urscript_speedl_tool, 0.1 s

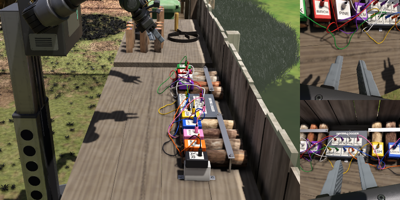R 43 428 1578, 61 77 18, 24 4 -97, 27. L 11 556 2054, 32 85 -42, -35 -31 -89, 27. Base. Camera 1701, 0 42 91, 100 0 0

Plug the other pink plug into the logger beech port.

speedl(in_tool([0.014, -0.006, -0.102, -0.04, 0.01, -0.04]), a=5) # right
rq_move(193) # right
speedl(in_tool([0.000, 0.000, 0.000, 0.00, 0.00, 0.00]), a=5) # left
rq_move(193) # left
set_base([0.000, 0.000, 0.00])
